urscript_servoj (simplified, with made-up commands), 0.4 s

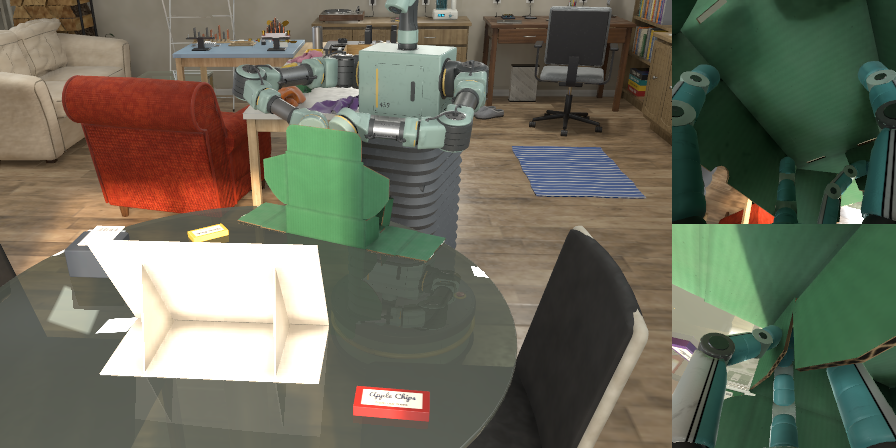R joints 94 30 -111 110 83 -82 24, 551 -125 47, 43 -1 -90, 3 100 0, 0, tips 0 -10 145, 3 3 146, -6 3 145. L joints 80 13 -83 87 119 -116 -70, 510 11 58, 0 0 -100, 100 -3 0, 128, tips 0 75 149, 59 -34 151, -65 -33 150. Torso joints 262. Base. Camera 2006 712 762, -82 -40 -41, -44 90 -2
right: servoj([1.6446, 0.5276, -1.9292, 1.9242, 1.4535, -1.4377, 0.4248])
right: rq_move(255)
right: set_thumb([0.000, -0.010, 0.145])
right: set_index([0.003, 0.003, 0.146])
right: set_middle([-0.006, 0.003, 0.145])
left: servoj([1.4016, 0.2225, -1.4463, 1.5157, 2.0711, -2.0215, -1.2231])
left: rq_move(26)
left: set_thumb([0.000, 0.075, 0.149])
left: set_index([0.059, -0.034, 0.151])
left: set_middle([-0.065, -0.033, 0.150])
set_torso([0.262])
set_base([0.000, 0.000, 0.0000])

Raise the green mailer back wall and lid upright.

right: servoj([1.6255, 0.5247, -1.9332, 1.9056, 1.4467, -1.4248, 0.4119])
right: rq_move(196)
right: set_thumb([0.000, 0.014, 0.129])
right: set_index([-0.027, -0.016, 0.116])
right: set_middle([0.024, -0.014, 0.118])
left: servoj([1.5471, 0.3043, -1.4893, 1.7828, 2.2335, -2.0236, -1.0298])
left: rq_move(0)
left: set_thumb([0.000, 0.081, 0.147])
left: set_index([0.070, -0.041, 0.147])
left: set_middle([-0.071, -0.041, 0.147])
